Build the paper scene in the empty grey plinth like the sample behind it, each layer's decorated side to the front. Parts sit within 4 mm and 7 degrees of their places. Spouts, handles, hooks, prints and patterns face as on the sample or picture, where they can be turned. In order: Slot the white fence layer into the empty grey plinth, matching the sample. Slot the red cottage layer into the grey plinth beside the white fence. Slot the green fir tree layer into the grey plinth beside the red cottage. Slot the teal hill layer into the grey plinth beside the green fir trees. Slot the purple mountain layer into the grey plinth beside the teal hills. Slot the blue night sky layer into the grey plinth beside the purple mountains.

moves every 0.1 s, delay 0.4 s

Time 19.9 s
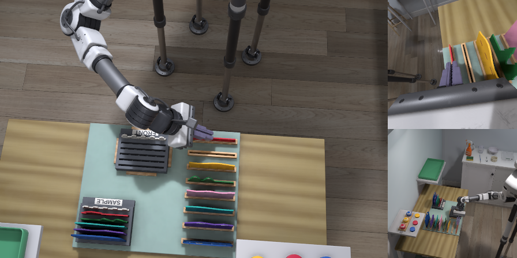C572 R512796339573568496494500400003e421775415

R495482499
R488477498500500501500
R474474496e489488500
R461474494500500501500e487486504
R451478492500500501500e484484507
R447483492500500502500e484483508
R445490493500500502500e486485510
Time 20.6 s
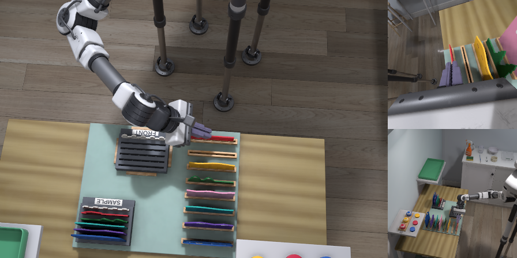C572 R510789339572569496494500400003e419771414

R446497494500500502500e489488511
R451503497e492492511
R458507499500500502500e494495511
R468511501
R477513503
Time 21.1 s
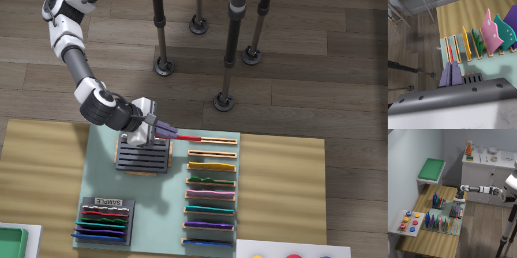C572 R486779335570571496494500400003e412764418

R488513502500500501500
R495511501
R499506500
hold
hold
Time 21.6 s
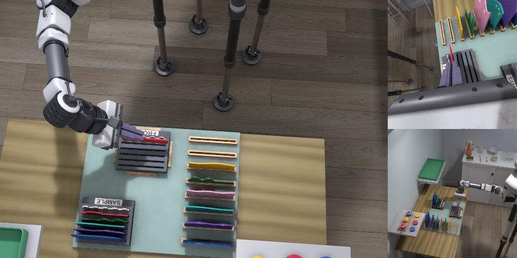C572 R466783335569572496494500400003e409762423

hold
R500502500
R500505500
R500506500
R501506500500500501500
R501505500
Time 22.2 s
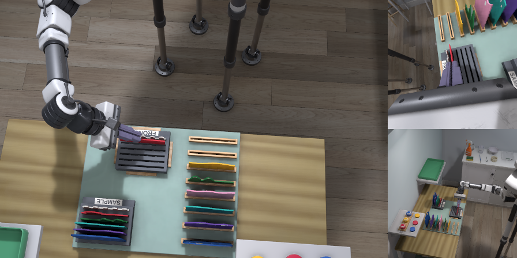C572 R464786335568573495494500400003e409763424

R501504500500500500500
R500504499499500499500
R500505500499500498500
R499505500500500497500
R499505500500500497500
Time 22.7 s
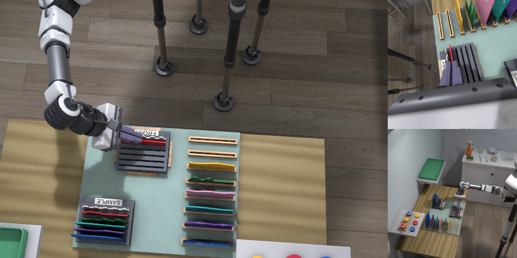C572 R465789335568573496494500400003e410764425

R498505500500500497500
R498505500500500498500
R499505500500500498510
R500504500500500498506
R500502500500500499500
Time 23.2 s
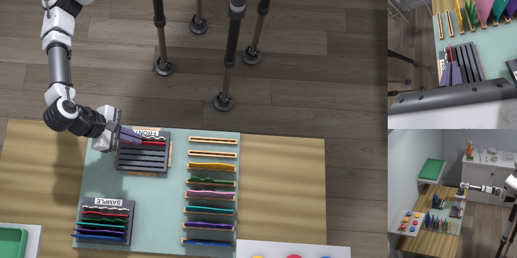C572 R464791335571570495494499400003e411766426

hold
hold
hold
hold
hold
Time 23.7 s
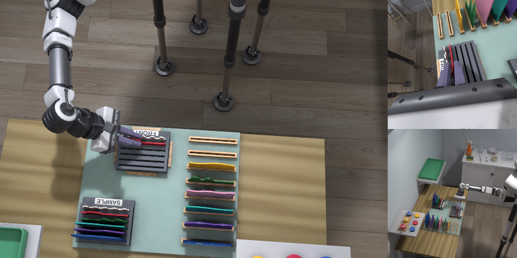C572 R464793335573568495494499400008e412767426

hold
R497495500500500500514
R495490501
R493484500
R495481498
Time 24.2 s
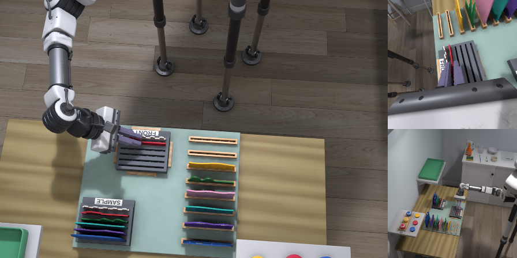C572 R464793335573568495494499400008e412767426

R506484491
R520489483500500499500
R534494474
R541498468500500498500
R544501466
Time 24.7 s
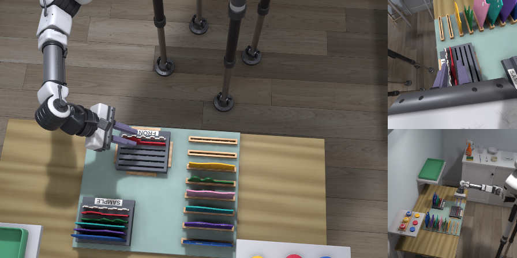C572 R462786334573569495494499400022e410764426

R542502468500500499500
R539503472500500499500
R534505477
R528506483500501499500e515504481
R522507488
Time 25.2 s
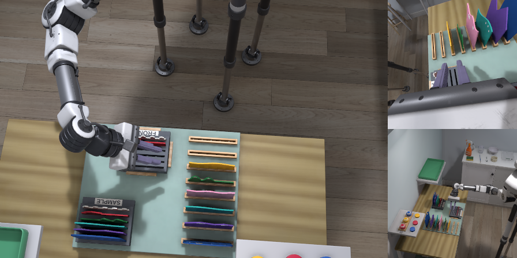C572 R480784319574567496494500400022e414762410

R515508494
R508506498
R504503500
R502501500
hold
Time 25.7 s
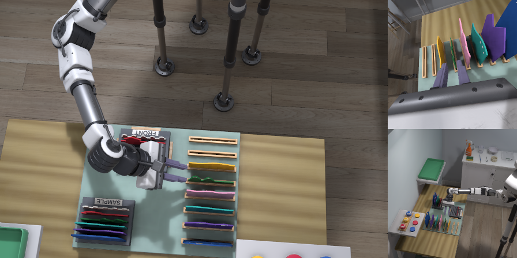C572 R496787310575566496494500400022e421762397

hold
hold
hold
R499500500
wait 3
R503503499
